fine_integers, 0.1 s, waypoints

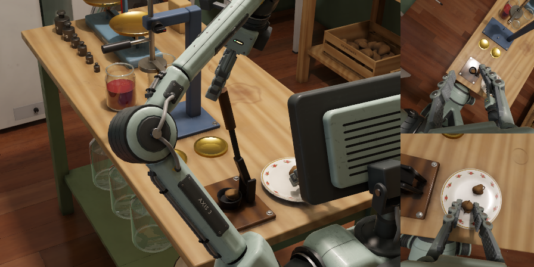R 444 -117 850, 50 0 -87, 0 -100 0, 27. L 435 122 1174, 38 15 -92, 71 -68 18, 60. Camera -535 687 1797, 73 -40 -55, -47 -88 0
44409,-11694,84989,30325,-66,8135,2728,43493,12211,117419,27880,12468,6408,6020

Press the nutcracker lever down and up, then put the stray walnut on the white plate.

44414,-11677,83789,30348,65,8157,0,43554,12223,117478,27931,12629,6367,6021
